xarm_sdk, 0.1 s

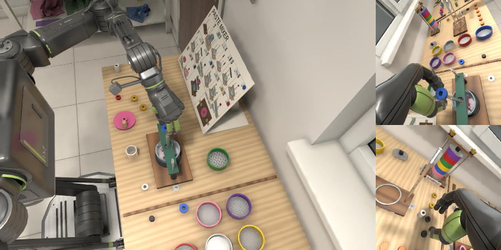R 347 -664 160, 3 2 -100, 99 -15 3, 37, tips 15 21 124, 23 73 125, 6 72 125, -10 40 66, -21 39 59. L 425 -6 214, 0 0 -100, -44 90 0, 23, tips 15 -27 124, 23 -65 126, 7 -65 125, -10 -43 56, -22 -42 50. Base. Camera 366 -435 916, 15 51 -85, 97 -26 2
right.set_servo_cartesian([346.9, -664.2, 160.1, 178.2, -1.2, 81.5])
right.set_gripper_position(326)
right.move_thumb(14.9, 20.8, 124.2)
right.move_index(23.4, 72.8, 125.1)
right.move_middle(6.3, 72.4, 125.0)
right.move_ring(-9.7, 40.1, 65.9)
right.move_little(-21.0, 39.3, 59.4)
left.set_servo_cartesian([425.4, -5.7, 213.9, -179.8, 0.0, -153.9])
left.set_gripper_position(200)
left.move_thumb(15.0, -27.3, 123.8)
left.move_index(23.2, -64.6, 125.5)
left.move_middle(6.9, -65.2, 125.4)
left.move_ring(-10.1, -42.6, 55.7)
left.move_little(-21.9, -41.8, 50.5)
base.move(0.0, 0.0, 0.0)

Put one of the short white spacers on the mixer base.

right.set_servo_cartesian([371.9, -669.6, 116.3, 178.1, -0.4, 80.6])
right.set_gripper_position(329)
right.move_thumb(14.9, 20.1, 124.4)
right.move_middle(6.3, 72.5, 125.1)
right.move_little(-20.7, 39.4, 59.9)
left.set_servo_cartesian([425.5, -5.6, 213.8, -179.9, 0.0, -153.9])
left.set_gripper_position(68)
left.move_thumb(16.3, -38.1, 121.0)
left.move_index(22.3, -58.6, 124.0)
left.move_middle(6.7, -60.0, 123.8)
left.move_ring(-10.6, -42.1, 56.3)
left.move_little(-21.5, -41.8, 50.4)
